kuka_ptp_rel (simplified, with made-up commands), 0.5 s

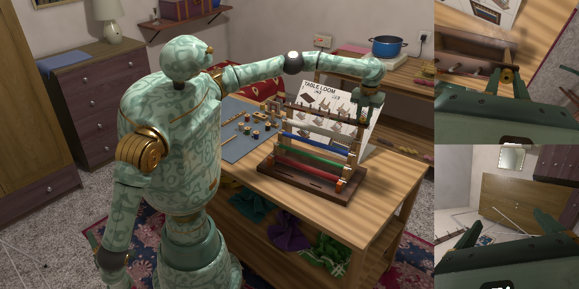R joints 1 37 -108 54 -83 109 -144, -229 -271 787, -80 45 40, -14 51 -85, 110. L joints -68 141 58 40 147 -102 -74, 601 461 1069, 1 0 -100, 97 -22 1, 27. Torso joints 349. Base. Camera 627 -808 1767, -40 73 -56, 90 44 -7

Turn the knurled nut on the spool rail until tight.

L: PTP_REL {A1 0.07, A2 0.61, A3 -1.00, A4 -0.95, A5 1.15, A6 -0.09, A7 -60.24}
L: GRIP(0.1)
